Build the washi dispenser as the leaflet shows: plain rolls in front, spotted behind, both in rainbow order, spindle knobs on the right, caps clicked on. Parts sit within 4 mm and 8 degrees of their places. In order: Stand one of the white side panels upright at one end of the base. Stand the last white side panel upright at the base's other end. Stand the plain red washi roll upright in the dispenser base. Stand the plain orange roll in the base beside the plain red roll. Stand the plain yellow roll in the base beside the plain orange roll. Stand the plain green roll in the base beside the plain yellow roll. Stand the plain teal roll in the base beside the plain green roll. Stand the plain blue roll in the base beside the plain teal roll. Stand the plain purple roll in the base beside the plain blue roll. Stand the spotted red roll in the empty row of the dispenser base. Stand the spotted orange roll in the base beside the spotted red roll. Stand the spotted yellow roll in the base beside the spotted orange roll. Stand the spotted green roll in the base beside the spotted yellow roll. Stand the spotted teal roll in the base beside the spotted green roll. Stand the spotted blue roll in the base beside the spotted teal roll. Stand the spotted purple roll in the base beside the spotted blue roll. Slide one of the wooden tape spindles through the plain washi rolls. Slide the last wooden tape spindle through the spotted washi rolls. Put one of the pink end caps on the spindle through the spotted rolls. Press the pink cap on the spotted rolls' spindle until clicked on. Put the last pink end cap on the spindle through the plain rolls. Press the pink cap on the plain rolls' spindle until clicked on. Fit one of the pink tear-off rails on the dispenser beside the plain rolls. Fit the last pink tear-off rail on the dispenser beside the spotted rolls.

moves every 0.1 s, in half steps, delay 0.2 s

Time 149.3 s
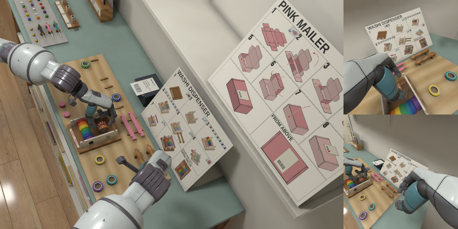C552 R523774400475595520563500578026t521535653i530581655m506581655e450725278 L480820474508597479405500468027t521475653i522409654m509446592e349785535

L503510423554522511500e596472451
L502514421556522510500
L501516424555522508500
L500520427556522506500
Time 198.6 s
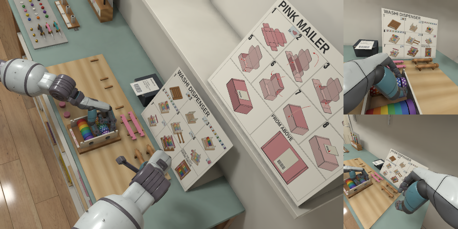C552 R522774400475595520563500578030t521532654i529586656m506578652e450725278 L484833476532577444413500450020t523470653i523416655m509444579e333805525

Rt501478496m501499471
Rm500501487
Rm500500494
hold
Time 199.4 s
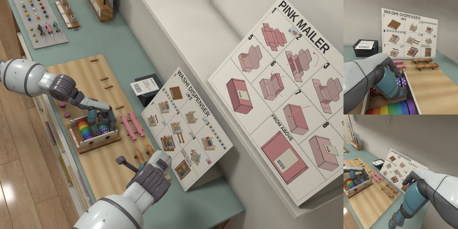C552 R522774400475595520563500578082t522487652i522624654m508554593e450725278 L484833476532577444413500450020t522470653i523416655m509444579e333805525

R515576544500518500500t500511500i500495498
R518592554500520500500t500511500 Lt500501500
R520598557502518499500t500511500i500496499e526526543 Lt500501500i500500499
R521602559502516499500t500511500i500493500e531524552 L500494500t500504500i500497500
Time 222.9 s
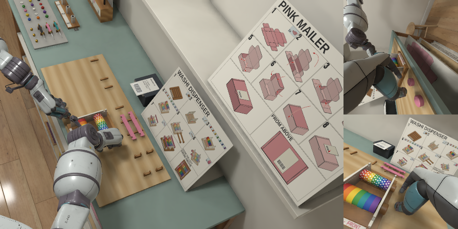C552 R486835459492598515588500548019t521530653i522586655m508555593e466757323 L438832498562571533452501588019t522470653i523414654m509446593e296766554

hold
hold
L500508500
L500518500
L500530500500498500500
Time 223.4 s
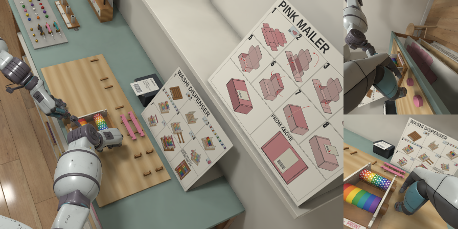C552 R486835459492598515588500548019t521530653i522586655m508555593e466757323 L438833498563571533453501588019t522470653i523414654m509446593e296766554

L502534499
L500528500
L501518502
hold
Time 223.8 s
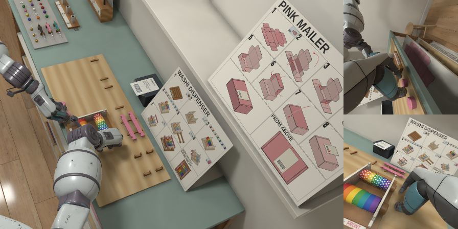C552 R486835459492598515588500548019t521530653i522586655m508555593e466757323 L439839498562571533452501588019t522470653i523414654m509446593e296769553

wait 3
L500500500
hold
hold
Rt500503500i500497500 Lt500497500i500501500
Rt500505500i501495500 Lt500495500i500503500
hold
Rt500504500i501495500 Lt500496500i500503500
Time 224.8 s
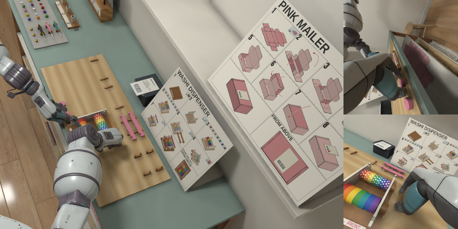C552 R486835459492598515588500548019t521531653i523585655m508555593e466757323 L439840498562571533452501588019t522469653i523414654m509446593e296770553

Rt500499500i499500500 Lt500497500i500503500
Rt500504499i500496499m500500499 Lt500497500
Rt500501500i500499500m500500501 Lt500496500i501504500
Rm500500501 Lt500499500i500502500
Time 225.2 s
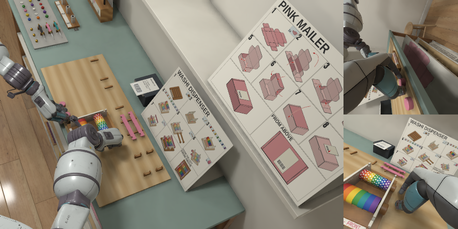C552 R486835459492598515588500548012t522535653i523580655m508555593e466757323 L439840498562571533452501588012t522464653i523417655m509446593e296770553

Rt500505499i501494499m500500498 Lt500495499i501506499m500500497
Rt499500500i500499500m500499500 Lt501490497i502510497m500501496
Rt500502500i500498500m500499500 L500498500t501489497i502511497m500501496
Rt500499501i500503501m500500501 L500492500t501488497i502512497m500500496
Ri500502500 L501480502497496504500t501491498i501509498m500500496
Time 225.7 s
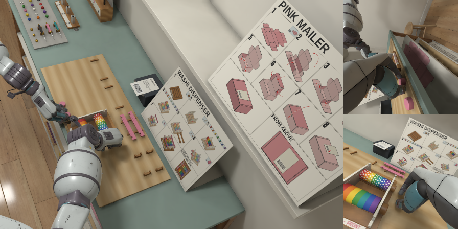C552 R486835459492598515588500548006t521539653i524576654m508554592e466757323 L439840498563571533452501588009t522462653i523419654m509447590e296770553

L504468500494488510500t500494499i500507499m500500496
L510464501488476520500m500500496
L517470502480466529500t501493498m500500496
L526474506473458533500t501492498m500500496
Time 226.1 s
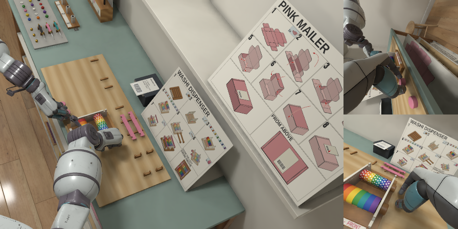C552 R486835459492598515588500548008t521538653i524578654m508554593e466757323 L439836498557574535447501585009t521462653i523419655m509447585e297769553

L533482509468454534500t501490498i501509498m500499497e563510495
L539486513466452533500t501492498i501508498m500499498
L542488513462452530500t501493498i501507498m500498498
L544490517459452525500
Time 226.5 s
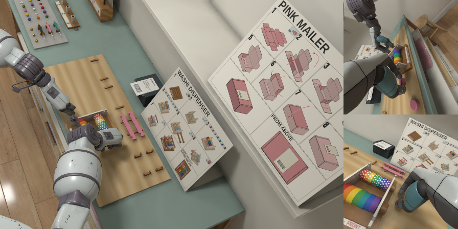C552 R486835459492598515588500548008t521538653i524578654m508554593e466757323 L443832500527591530424501565009t521462653i523419655m509446580e307771553

L546492520459452521500
L547494522457454517500
L546498520455454514500
R499500503 L542502522456452511500t501491498i501508498
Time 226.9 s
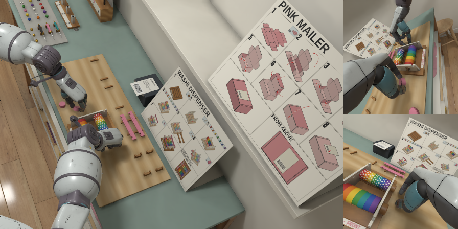C552 R486835459492598515588500548008t521538653i524578654m508554593e466757323 L451830502503600506406501535010t521462653i523419655m509444579e318774550

L539504522456452506500t501492498
R497500504 L534504520454454500500t501491498i501509498e492522490
R495500507 L530508518452454497500t502489497i502511497
R494500510 L525508516454452491500t502487497i502512497
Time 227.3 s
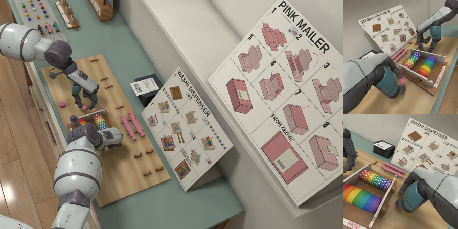C552 R486835459492598515588500548008t521538653i524578654m508554593e466757323 L460830505499596473400500502010t521462653i523419655m509444579e323779547

R494500510 L518510513455452488500t502486496i502514496
R495500507 L509514509458456487500t502484496i502515496
R497500506 L505518502465462487500
R497500504 L504520495475472489500
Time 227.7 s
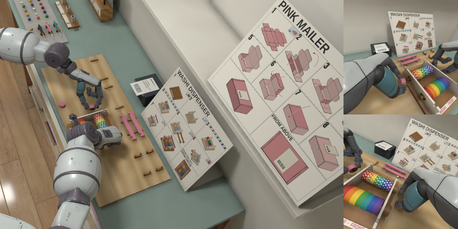C552 R485835461492598515588500548008t521538653i524578654m508554593e466757325 L466831507518582445405500468010t522462653i523419654m509444579e318786544

L506518490486484492500
L504512491495492496500t501487497i502513497
L503504496t501489497i502512497
Lt501494498i501507498
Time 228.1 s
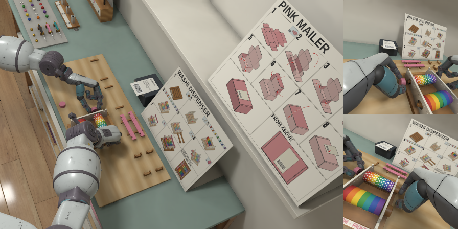C552 R484835462492598515588500548008t521538653i524578654m508554593e466758326 L467834506533570437412499453009t522461653i523419654m509444579e311793540

hold
hold
hold
hold
R499500503 L501500493
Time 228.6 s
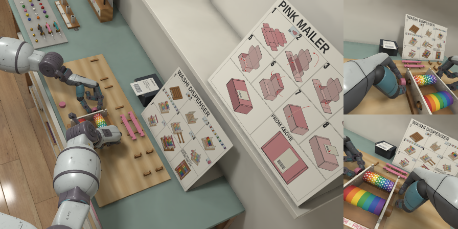C552 R485835462492598515588500548008t521538653i524578654m508554593e466758326 L467834506534570438412500452010t522462653i523419654m509444579e311794539

R498500505 L502500487499498498500
R497498506499500503500 L505500484
R497498506 L507500487
R498498505 L508498486
L507500487
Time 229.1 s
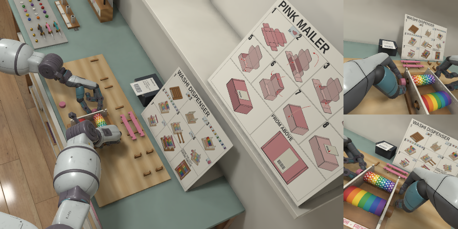C552 R484835462491598515588500548008t521538653i524578654m508554593e466758326 L468835504535570438413500451010t522462653i523419654m509444579e311795538

L504500491
Ri499500501
hold
hold
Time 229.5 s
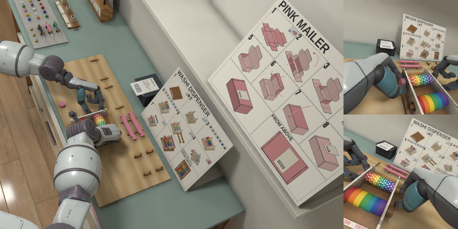C552 R484835463491598515588501548008t521538653i524578654m508554593e466758327 L469834502535570438413500451010t522462653i523419654m509444579e313797537

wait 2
L502500499t500496499i500503499
Lt501500500i500501500
Ri500500499 Lt500501500i500499500
hold
Ri500501499 Lt500501500i500499500
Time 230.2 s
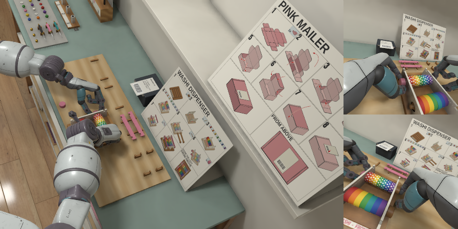C552 R484835463491598515588501548008t521538653i523578655m508554593e466758327 L469834501535570438413500451012t522463653i523418654m509444579e313797537

Lt500501500i500499500
L497500504t500503500i499497500
L492500511503500501500
Ri500500501 L487498514510500506500t500504500i500499500m500501503
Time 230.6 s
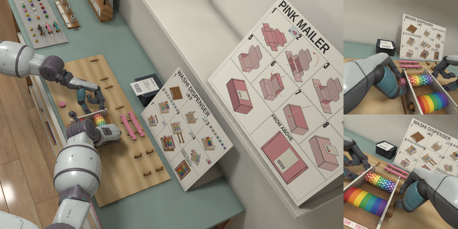C552 R484835463491598515588501548008t521538653i523579654m508554593e466758327 L469834501535570438413500451014t522464653i523416654m509444579e313797537

L483496511520500512500m500501507
L481494499537502521500t500502500m500500507e517478514
L483494489549502527500m500500508e536478512
L486492483555502529500t500501500m500500503e551482506
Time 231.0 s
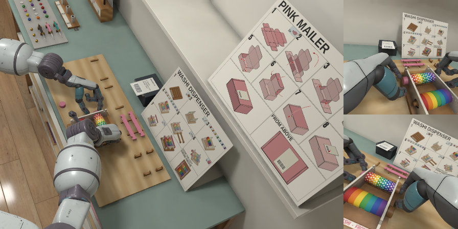C552 R484834463491598515588501548008t521538653i523579655m508554593e466758327 L466834504531578445413500451018t521468653i523415654m509445583e312795538

Ri500499500 L485496481552500528500m500500503e557490500
L490496485539500522500m499500503
L492498490527500515500i500499500
L496498497514502508500m500500503
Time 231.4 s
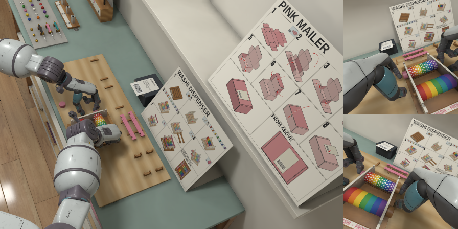C552 R484835463491598515588501548008t521538653i523579655m508554593e466758327 L462834502514596477412501452019t521469653i523415654m509445589e321792540

Lm500500502
Ri500500499
Li500501500
hold
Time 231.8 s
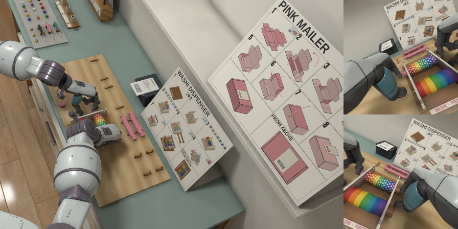C552 R484835463491598515588501548008t521538653i523578655m508554593e466758327 L461834502509598485412501453019t521469653i523414655m509446592e325791539

hold
hold
R498500501499500498500 L503500494498498501500
R497498504 L507500487
R495498507 L508500486
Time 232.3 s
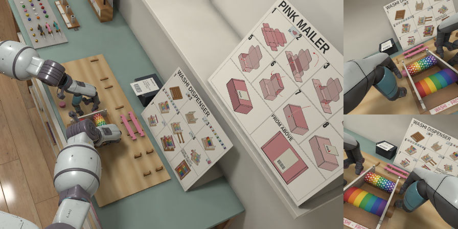C552 R484835463491598515588501548008t521538653i523578654m508554593e466758327 L461834501509598485412500453019t521469653i523414655m508446592e325791539

R495500512i500500501 L507500487
R493500516 L507500484
R487500518 L508500482
R485500522e503498519 L511500478
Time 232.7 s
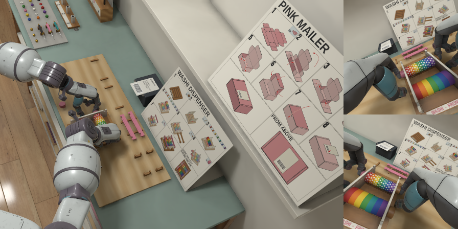C552 R484835464492599514588500547008t521538653i523579655m508554593e466758328 L463834500508598485413500451019t521469653i522414655m508446592e327792538

R484500525 L513500474
R484500525
Ri500498499
R488500516 L506500485
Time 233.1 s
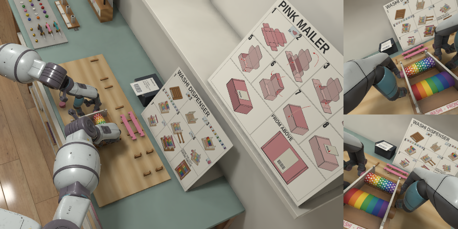C552 R484834464493599514589500546009t521538653i523580655m508554593e467758329 L463834499508599486414500449019t521469653i522413655m508446592e329793537

R494500506i500497499 L500500496i500502500
R500500496 L496502505
R503500489 L492502511
R503500489 L492500511i500502500
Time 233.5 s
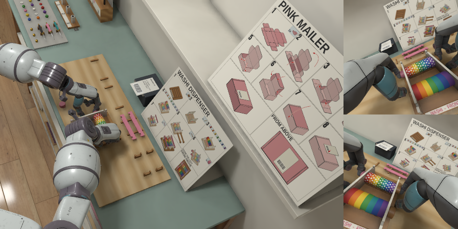C552 R484834464492599514589500546008t521538653i523580655m508554593e467758329 L463834500508598485413500450019t521469653i522413655m508446592e328793538

Ri500499500 Li500501500
R502500499i500501500 Li500499500
Li500499500
hold
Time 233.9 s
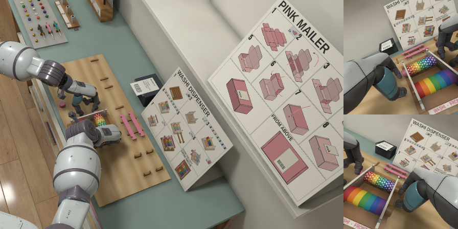C552 R484834462492599515588500548007t521538653i523577655m508554593e466758326 L462834501508598484412500452019t521469653i523415655m508446592e326792539

hold
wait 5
R502500495 L497494504503500501500t500501500
R500500488 L495488507506502503500
R491500480 L487478509516506509500
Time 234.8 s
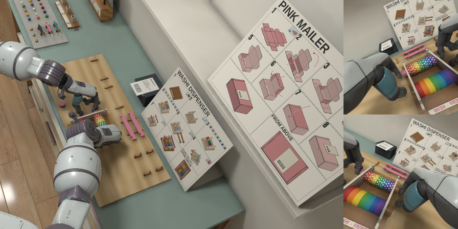C552 R484834462491599515588500548008t521538653i524578655m508554593e466758326 L462834501508598484412500452019t521469653i523414655m508446593e326792539

R478500473e496494472 L477472508529510516500e523468517
R464500468e494496469 L463472507541514521500e524464519
R455502468e491502468 L448478508548516521500e520466516
R451504470e491506471 L435488511553516521500e508474514
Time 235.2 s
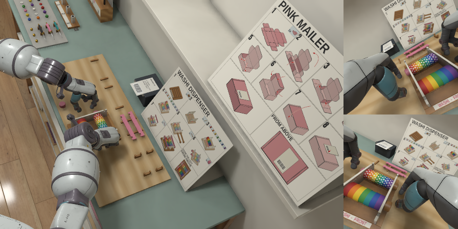C552 R482834459492599515588500548008t521538653i524578655m508554593e465757323 L459830503502600495411500455020t521470653i523414655m508446593e328788541

R455500472500500500500e492504473 L425496514555516520500e501478513
R467498482e494500481 L425504514555516520500e499484510
R479500487 L433512512555514520500e500490504
L449522508551514518500e508500498
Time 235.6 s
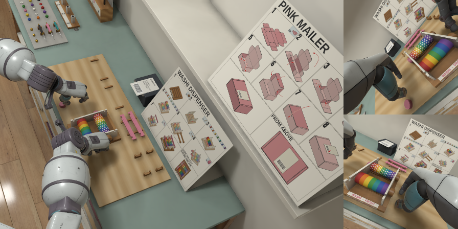C552 R473835452492599515588500548008t521538653i524578655m508554593e464758316 L445827507490594531406501466020t521470653i523414655m508446593e329782544

L465528503544512514500e512506493
L481528499530508509500
R501498502 L493518499516504505500
L497514499
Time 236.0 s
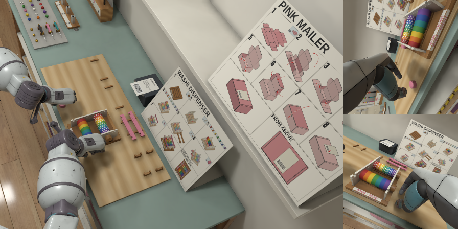C552 R470835450492599515588500548008t521538653i524578655m508554593e463758315 L434830510485576563403501476020t521470653i523414655m508446593e329781545

hold
hold
hold
hold
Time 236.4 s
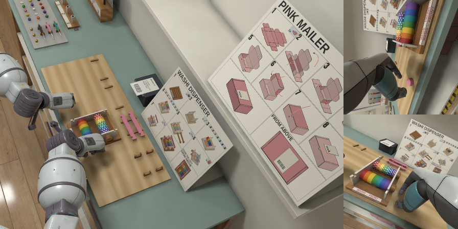C552 R470835450492599515588500548008t521538653i524578655m508554593e463758315 L433833511484571569403501477020t521470653i523414655m508446593e331783544

L500508500
L501518502
L501530502
L501536502
L498532501
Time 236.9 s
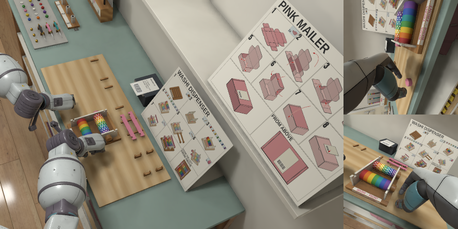C552 R470835450492599515588500548008t521538653i524578655m508554593e463758315 L433835511484571569403501477020t521470653i523414655m508446593e330783543

L500520500
L500510500
hold
Li500499500
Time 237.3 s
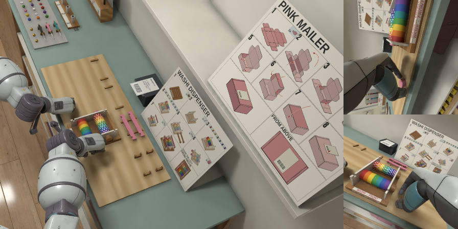C552 R470835450492599515588500548008t521538653i524578655m508554593e463758315 L433840511484571569403501477020t521470653i523414655m508446593e330786542

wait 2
Lt500497500i500503500
Lt500496500i500504500
Lt500496500i500505500
Lt500496500i501506500
Li501506500
